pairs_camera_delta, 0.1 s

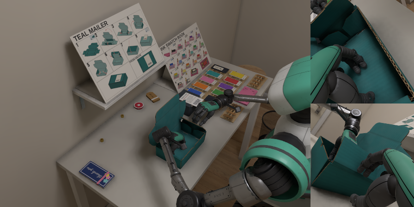R 221 97 1506, -58 80 15, -60 -29 -75, 43, tips 15 18 125, 24 76 126, 6 76 125, -10 40 66, -22 39 59. L 104 229 1424, 1 76 65, -60 52 -60, 47, tips 15 -16 124, 24 -80 126, 5 -76 125, -10 -40 66, -21 -39 60. Base. Camera 1112, -1 -76 -64

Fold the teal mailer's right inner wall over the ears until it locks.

R: position x=-15 y=+13 z=-16 rotation rx=+1.4 ry=-3.3 rz=-5.4 grip=-1 thumb thumb_x=+0 thumb_y=+0 thumb_z=+0 index index_x=+0 index_y=+0 index_z=+0 middle middle_x=+0 middle_y=+0 middle_z=+0 ring ring_x=+0 ring_y=+0 ring_z=+0 little little_x=+0 little_y=+0 little_z=+0 | L: position x=+0 y=+12 z=+7 rotation rx=-0.7 ry=+0.1 rz=+0.1 grip=-2 thumb thumb_x=-2 thumb_y=-2 thumb_z=+1 index index_x=+0 index_y=+1 index_z=+0 middle middle_x=+1 middle_y=-1 middle_z=+0 ring ring_x=+0 ring_y=+0 ring_z=+0 little little_x=+0 little_y=+0 little_z=+0 | base forward=+0 left=+0 turn_left=+0.0
